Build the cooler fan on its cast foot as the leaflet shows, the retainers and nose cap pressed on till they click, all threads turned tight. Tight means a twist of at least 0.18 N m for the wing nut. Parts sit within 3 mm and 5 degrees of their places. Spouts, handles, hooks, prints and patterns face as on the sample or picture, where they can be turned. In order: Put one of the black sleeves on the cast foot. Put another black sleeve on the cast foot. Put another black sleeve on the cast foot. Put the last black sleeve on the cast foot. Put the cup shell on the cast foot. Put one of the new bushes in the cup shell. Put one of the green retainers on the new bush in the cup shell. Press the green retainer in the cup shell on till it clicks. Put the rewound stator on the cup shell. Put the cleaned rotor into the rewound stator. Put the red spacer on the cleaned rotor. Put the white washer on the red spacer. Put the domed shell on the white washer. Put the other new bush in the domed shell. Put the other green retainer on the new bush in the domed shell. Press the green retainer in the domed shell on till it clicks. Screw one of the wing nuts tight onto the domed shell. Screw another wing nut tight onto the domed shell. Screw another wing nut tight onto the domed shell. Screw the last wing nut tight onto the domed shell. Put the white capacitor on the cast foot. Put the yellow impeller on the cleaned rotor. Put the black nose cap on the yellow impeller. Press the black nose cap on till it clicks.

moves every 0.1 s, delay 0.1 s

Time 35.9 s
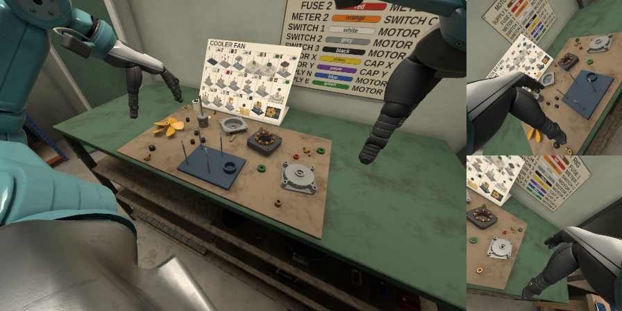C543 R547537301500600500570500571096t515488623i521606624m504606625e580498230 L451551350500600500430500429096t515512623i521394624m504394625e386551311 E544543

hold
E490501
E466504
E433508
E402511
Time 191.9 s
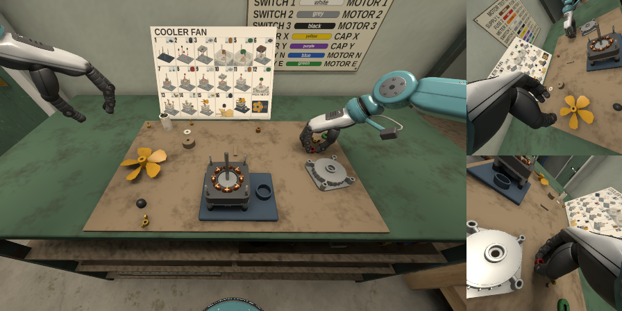C548 R557594344500600500406500534010t515532624i524555626m507557625e614532278 L425552328500600500429500430035t515478624i524428625m506428625e373551271 E500548

R484466490e499479496
R473467484
R464472479
R459476476
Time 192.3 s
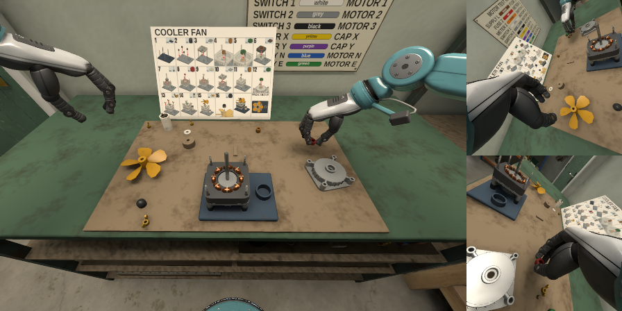C548 R549582340500600500406500534010t515532624i524555626m507557625e613524277 L425553328500600500429500430035t515478624i524428625m506428625e373551271 E500548

R458477476t501509498
R458477475t501510497i499494498m499497499e488477503
R458477475t501511497m499496499
R458477475
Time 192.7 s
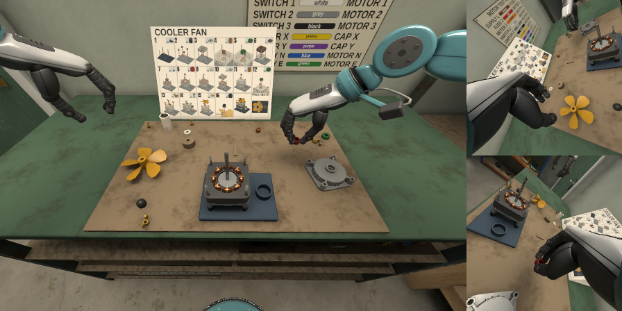C548 R532572329501600500406500534009t515532624i525555626m506557625e608515278 L425552328500600500429500430035t515478624i524428625m506428625e373551271 E500548

R458477476i498494498m500495498
R458478475t501509498e477472504
R458477475t501508498i498495498m500496498
R459477475t501507498m500497498
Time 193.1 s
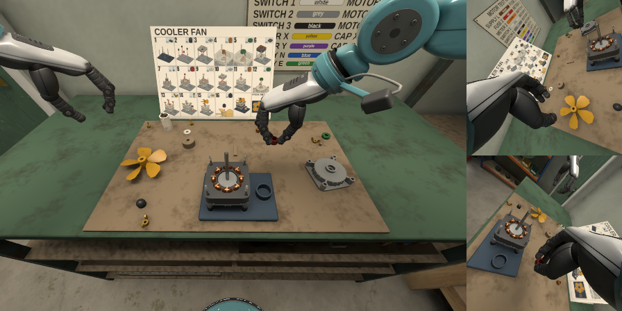C548 R514563319501600500406501534009t515533624i524555626m506557625e599504280 L425552328500600500429500430035t515478624i524428625m506428625e373551271 E500548

R459478476i499496499
R462480478m500497499
R466483480e474478498
R477493486e481485498
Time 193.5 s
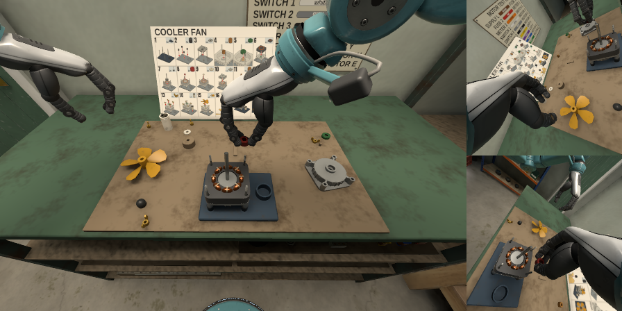C548 R498554309501600500406501534009t515533624i524556626m506557625e587495280 L425552328500600500429500430035t515478624i524428625m506428625e373551271 E500548

R488503492
R496506498
hold
R500500500
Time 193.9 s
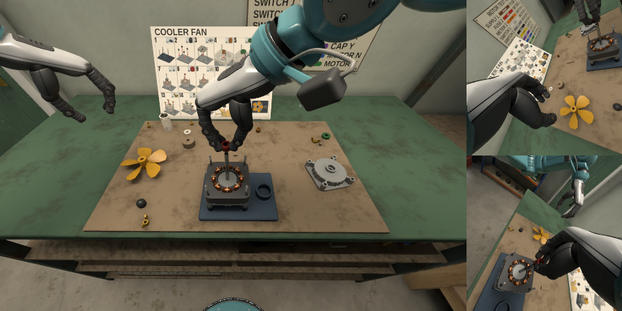C548 R493554306500600500406500534009t515533624i524556626m506557625e584493281 L425552328500600500429500430035t515478624i524428625m506428625e373551271 E500548

hold
R500500500
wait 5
R500501501
Rt499507498i499495498
hold
